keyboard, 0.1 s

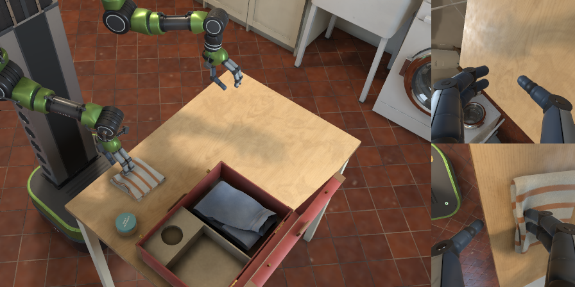R -274 1319 922, 25 95 -21, 73 -33 -60, 65, tips 0 -40 146, 12 43 146, -12 42 146. L 106 1161 1186, 50 76 -41, -73 63 27, 45, tips 0 32 146, 12 -30 147, -12 -30 147. Base. Camera 1323, 4 79 62, 100 -5 0

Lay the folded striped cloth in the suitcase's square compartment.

R> a1 s1 k1 l1 x8 thumb 0 2 0 index 0 -1 0 middle 0 -1 0
